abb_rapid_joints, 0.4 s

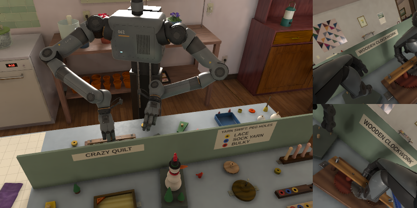R joints 48 53 -74 109 -150 50 -121, 466 -48 64, 0 0 -100, 91 40 0, 35, tips 17 21 123, 26 73 125, 6 73 125, -13 40 67. L joints 9 59 -78 127 -45 -73 119, 396 119 114, 43 -14 -89, -89 -23 -40, 36, tips 17 -20 123, 26 -73 124, 6 -73 124, -13 -41 66. Torso joints 755. Base. Camera 1245 339 913, -79 -15 -60, -20 98 1
T_ROB_R: MoveAbsJ [48.3,52.8,-74.4,108.6,-150.0,50.5,-121.2], vmax, fine, tool0;
T_ROB_R: g_MoveTo 35.4;
T_ROB_R: Set_thumb [16.8,20.8,123.4];
T_ROB_R: Set_index [25.9,72.8,124.5];
T_ROB_R: Set_middle [5.6,72.7,124.6];
T_ROB_R: Set_ring [-13.1,40.4,66.5];
T_ROB_L: MoveAbsJ [9.5,59.3,-77.7,127.0,-44.6,-73.0,118.5], vmax, fine, tool0;
T_ROB_L: g_MoveTo 35.7;
T_ROB_L: Set_thumb [16.7,-20.5,123.0];
T_ROB_L: Set_index [25.9,-72.8,124.3];
T_ROB_L: Set_middle [5.6,-72.6,124.2];
T_ROB_L: Set_ring [-13.1,-40.5,66.4];
Set_torso [755.1];
Set_base [0.0,0.0,0.0];

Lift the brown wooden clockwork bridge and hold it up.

T_ROB_R: g_MoveTo 23.9;
T_ROB_R: Set_thumb [16.8,27.0,123.5];
T_ROB_R: Set_index [25.7,66.1,124.6];
T_ROB_R: Set_middle [5.6,65.4,124.7];
T_ROB_R: Set_ring [-13.3,40.6,66.5];
T_ROB_L: g_MoveTo 35.2;
T_ROB_L: Set_thumb [16.6,-20.5,123.0];
T_ROB_L: Set_index [25.7,-72.5,124.3];
T_ROB_L: Set_ring [-13.2,-40.5,66.5];
Set_base [-0.1,0.0,0.0];
